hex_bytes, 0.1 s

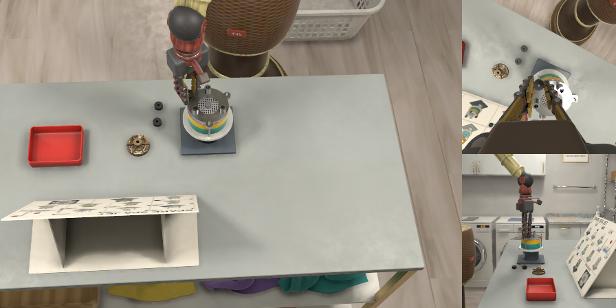R -40 1357 873, 1 100 0, 86 0 51, 22. Base. Camera 1522, 5 89 46, 100 -5 0

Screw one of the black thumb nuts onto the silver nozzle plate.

800800800800800800BC1800800800
